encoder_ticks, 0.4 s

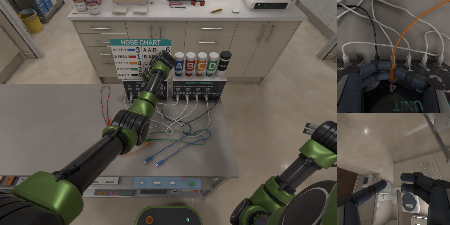R joints 46 3 135 -25 -84 -107, 413 -585 1059, 61 -32 -72, 41 91 -5, 26, tips 0 -22 129, 12 21 131, -12 21 130. L joints -18 50 49 -41 -103 -84, 723 84 939, 5 -1 -100, 10 99 0, 3, tips 0 8 126, 12 -12 130, -12 -13 131. Torso joints 620. Base. Head 0 54. Camera 107 -2 1615, 58 0 -82, 0 -100 0
2570,2086,3579,1759,1098,836,26,0,-22,129,12,21,131,-12,21,130,1840,2615,2604,1586,882,1089,3,0,8,126,12,-12,130,-12,-13,131,620,0,0,2048,2047,2668

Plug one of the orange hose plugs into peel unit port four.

2570,2085,3581,1760,1097,836,26,0,-22,129,12,21,131,-12,21,130,1841,2621,2600,1586,881,1087,7,0,17,128,12,-18,130,-12,-17,130,620,0,0,2048,2049,2668
